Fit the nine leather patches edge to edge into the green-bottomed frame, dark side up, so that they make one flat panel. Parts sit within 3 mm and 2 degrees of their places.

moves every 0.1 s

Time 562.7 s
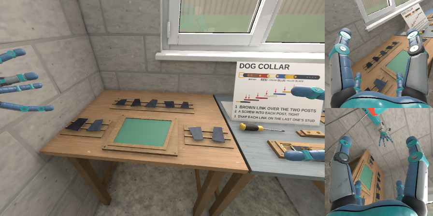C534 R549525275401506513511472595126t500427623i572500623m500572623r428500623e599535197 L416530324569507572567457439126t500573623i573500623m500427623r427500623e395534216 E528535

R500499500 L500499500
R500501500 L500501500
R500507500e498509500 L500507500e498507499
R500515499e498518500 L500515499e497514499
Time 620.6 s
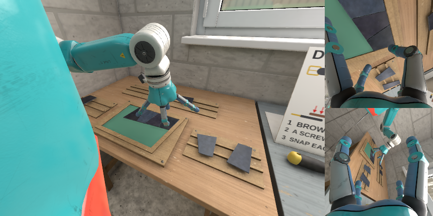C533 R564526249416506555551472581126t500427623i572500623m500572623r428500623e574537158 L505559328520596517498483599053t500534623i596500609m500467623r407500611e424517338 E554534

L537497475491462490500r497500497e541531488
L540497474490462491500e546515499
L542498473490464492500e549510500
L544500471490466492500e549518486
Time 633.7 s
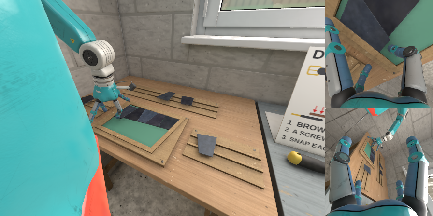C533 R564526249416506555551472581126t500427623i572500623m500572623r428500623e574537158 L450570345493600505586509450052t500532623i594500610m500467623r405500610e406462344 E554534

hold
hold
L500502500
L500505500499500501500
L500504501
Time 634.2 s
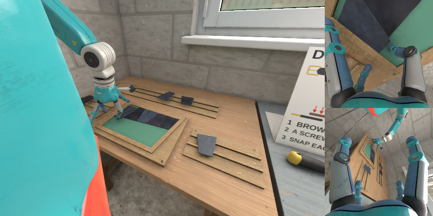C533 R564526249416506555551472581126t500427623i572500623m500572623r428500623e574537158 L450571345492600504586509450052t500532623i594500610m500467623r405500610e406464344 E554534

L501501503
L501499504
L501498504
L502498504
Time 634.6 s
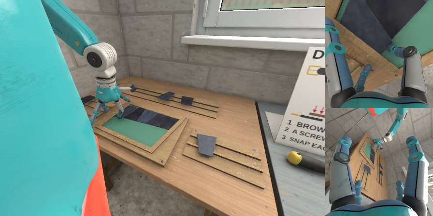C533 R564526249416506555551472581126t500427623i572500623m500572623r428500623e574537158 L451571347492600504586509450052t500532623i594500610m500467623r405500610e406465345 E554534

L502499504
L501499503
L501499503
hold
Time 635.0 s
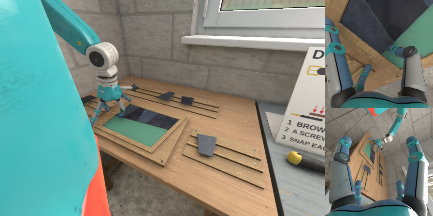C533 R564526249416506555551472581126t500427623i572500623m500572623r428500623e574537158 L452571349492600504586509450052t500532623i594500610m500467623r405500610e406465345 E554534

hold
hold
L499496499
L499494498
L499495498
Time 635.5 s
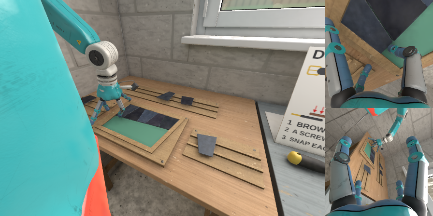C533 R564526249416506555551472581126t500427623i572500623m500572623r428500623e574537158 L452570348492600504586509450051t500532623i594500610m500467623r405500610e406464345 E554534

L499497499
hold
hold
L504488503504499498500t500504500m500497500
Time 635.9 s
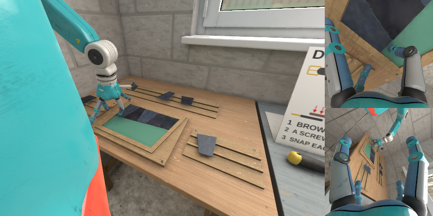C533 R564526249416506555551472581126t500427623i572500623m500572623r428500623e574537158 L451570348492600504586509450051t500532623i594500610m500467623r405500610e406463345 E554534

L510478507508498496500t500505500m500495500
L520476513516493491500
L529480519522486486500
L535484524521477482500
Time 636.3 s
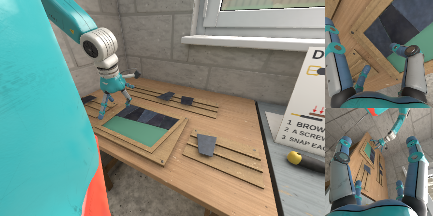C533 R564526249416506555551472581126t500427623i572500623m500572623r428500623e574537158 L459561354502597525592508462061t500537623i595500610m500463623r405500610e406459344 E554534

L537488525516471479500
L536492526507467479500e504522506
L534495525500465479500e508522507
L532497523496464480500
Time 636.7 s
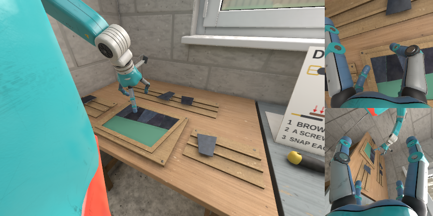C533 R564525249416506555551472581126t500427623i572500623m500572623r428500623e574537158 L475558365514590540598482508061t500537623i595500610m500463623r405500610e408467346 E554534

L529499520494463480500
L525500518493462481500
L522500516493462481500
L520501514492462482500
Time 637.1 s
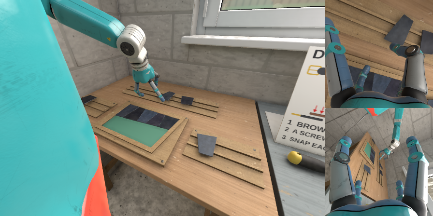C533 R564525249416506555551472581126t500427623i572500623m500572623r428500623e574537158 L487558374517590539570461560061t500537623i595500610m500462623r405500610e412479348 E554534

L518501513490462484500
L516501512489461485500
L514501510489460486500
L512501509489460487500
